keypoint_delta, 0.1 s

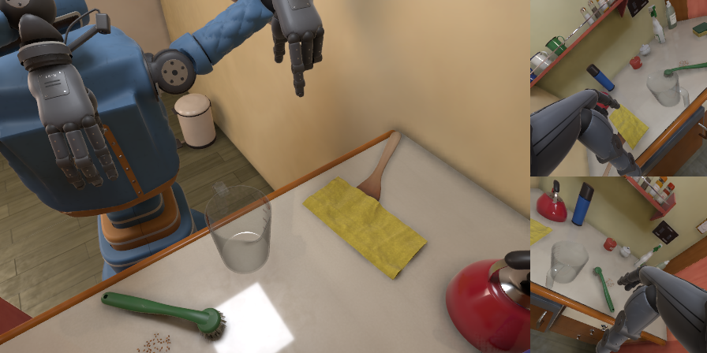R -285 358 395, 0 100 0, 38 0 -93, 96, tips 17 -13 122, 29 106 124, 6 107 125, -18 107 121. L 33 324 554, 0 100 0, -38 -1 93, 71, tips 17 13 122, 29 -105 124, 6 -44 76, -13 -40 70. Camera 602, -4 74 67, 100 5 0

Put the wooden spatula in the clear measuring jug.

R500500500m500488501r501494501 L500500500t500500500i500500500m500500499r500500497
